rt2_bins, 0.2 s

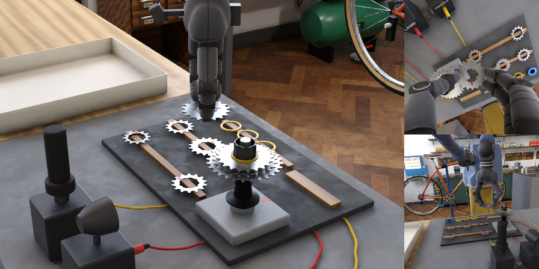R 866 -263 191, -1 0 -100, -62 -79 1, 48, tips 0 -35 177, 15 35 178, -15 35 178. Camera 1470 461 630, -56 -68 -47, -78 63 1

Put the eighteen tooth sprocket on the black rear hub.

0 128 168 134 128 127 176 199 128 128 128 128 128 128 128 128 128
